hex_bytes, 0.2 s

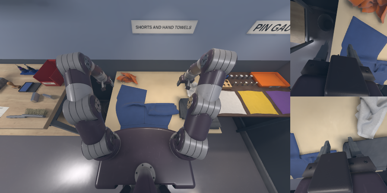R 316 648 527, 0 97 26, 100 0 1, 60. L -313 659 526, 0 96 27, 100 0 1, 60. Base. Head 0 58. Camera 1623, 0 85 53, 100 0 0

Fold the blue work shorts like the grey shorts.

7FA8007F88008078005D17F88007F97FF8078005D7911800800800800
